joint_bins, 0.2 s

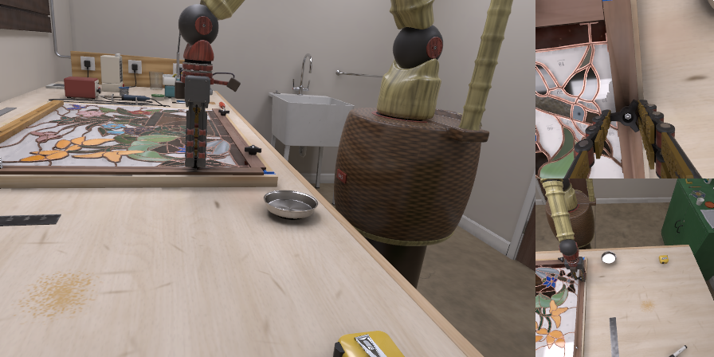R joints -10 26 33 81 0 40 14, 637 114 968, 0 0 -100, 6 100 0, 40. Torso joints 324. Camera 701 966 1209, -26 -91 -32, -97 24 9

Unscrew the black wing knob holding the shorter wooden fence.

128 129 127 127 128 129 43 59 128
